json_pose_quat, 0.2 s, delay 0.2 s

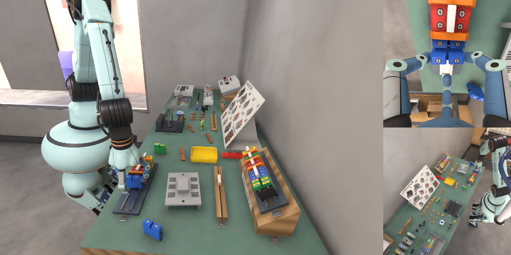R 215 -368 893, 1 4 -100, 81 -58 -1, 54, tips 0 -38 147, 33 20 147, -25 15 145. Base. Camera 369 -856 1328, 8 90 -44, 100 -8 1
{"arm": {"position": [0.215, -0.368, 0.893], "rotation": [0.014, -0.890, -0.456, -0.013], "gripper": 0.054, "thumb": [0.000, -0.038, 0.147], "index": [0.033, 0.020, 0.147], "middle": [-0.025, 0.015, 0.145]}, "base": [0.000, 0.000, 0.000]}

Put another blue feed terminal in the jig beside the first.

{"arm": {"position": [0.215, -0.365, 0.885], "rotation": [0.008, -0.902, -0.431, -0.011], "gripper": 0.027, "thumb": [0.000, -0.026, 0.144], "index": [0.021, 0.007, 0.142], "middle": [-0.019, 0.011, 0.143]}}
